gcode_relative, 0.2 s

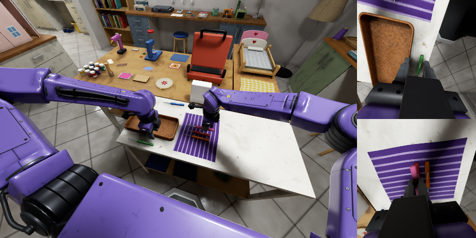R 487 -6 68, 0 -1 -100, -100 -8 0, 12. L 360 227 98, 1 -1 -100, -100 -5 -1, 36. Base. Camera 120 24 597, 57 18 -80, 31 -95 0

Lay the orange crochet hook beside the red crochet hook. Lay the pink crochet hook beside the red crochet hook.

T1 G91 G1 X-1.8 Y4.9 Z-14.3 A0.0 B0.3 C-1.6 S0.0
T2 G91 G1 X-13.1 Y30.2 Z-6.0 A0.1 B-0.1 C0.3 S36.4
